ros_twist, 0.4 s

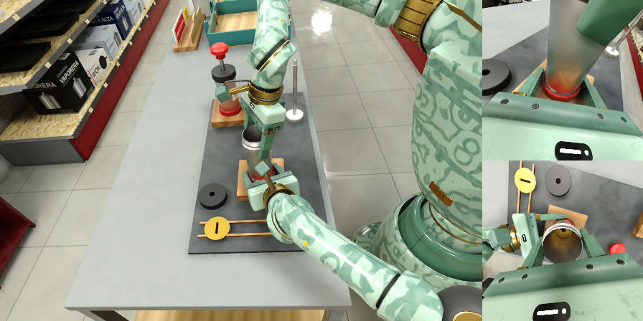R 495 -223 912, 23 0 -97, 12 -99 3, 65. L 492 -221 807, -2 -93 -37, -100 2 1, 71. Base. Camera 622 243 1383, -12 -67 -73, -94 31 -12

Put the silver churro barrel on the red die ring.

right_twist: {linear: {x: 0.001, y: 0.002, z: -0.021}, angular: {x: -0.02, y: -0.01, z: 0.00}}
right_gripper: {position: 0.080}
left_twist: {linear: {x: 0.000, y: 0.000, z: 0.000}, angular: {x: 0.00, y: 0.00, z: 0.00}}
left_gripper: {position: 0.059}
cmd_vel: {linear: {x: 0.000, y: 0.000}, angular: {z: 0.000}}
